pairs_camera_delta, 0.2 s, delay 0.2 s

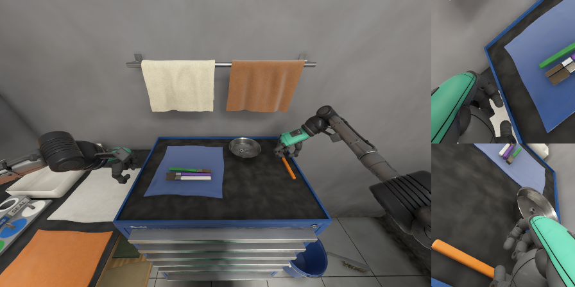R 302 60 632, -1 79 61, -100 -3 3, 14, tips 17 26 107, 17 67 108, 6 44 74, -10 41 66, -22 39 59. L -285 104 484, 0 78 62, -1 62 -78, 11, tips 17 -28 107, 18 -66 108, 6 -44 74, -10 -40 66, -22 -39 59. Base. Head 0 36. Camera 578, 0 -79 -61

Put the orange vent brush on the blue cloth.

R: position x=+11 y=+1 z=+8 rotation rx=+0.0 ry=-2.0 rz=-2.2 grip=+1 thumb thumb_x=-1 thumb_y=-1 thumb_z=+0 middle middle_x=+0 middle_y=+0 middle_z=+0 ring ring_x=+0 ring_y=+0 ring_z=-1 little little_x=+1 little_y=+0 little_z=+0 | L: position x=+0 y=+0 z=+0 thumb thumb_x=+0 thumb_y=+0 thumb_z=+1 index index_x=+0 index_y=-1 index_z=+0 middle middle_x=+0 middle_y=+0 middle_z=+0 ring ring_x=+0 ring_y=+0 ring_z=+0 little little_x=+0 little_y=+0 little_z=+0 | base forward=+0 left=+0 turn_left=+0.0 | head pan=-0.1 tilt=+0.0
